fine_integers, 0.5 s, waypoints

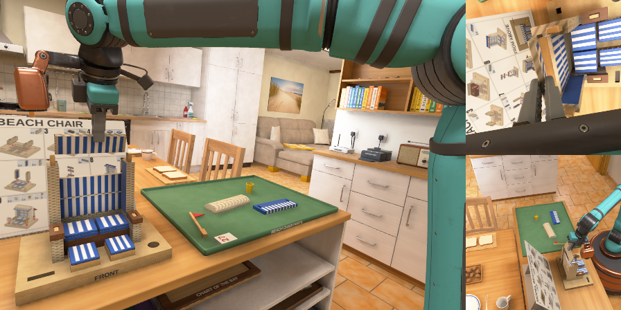R 456 584 1056, 35 13 -93, -85 -38 -37, 7. Base. Camera -127 427 1136, 95 -24 -18, -22 -97 9
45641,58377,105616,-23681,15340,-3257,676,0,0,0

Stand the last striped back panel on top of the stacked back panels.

45639,58351,104805,-23647,15320,-3265,0,-1,-2,0
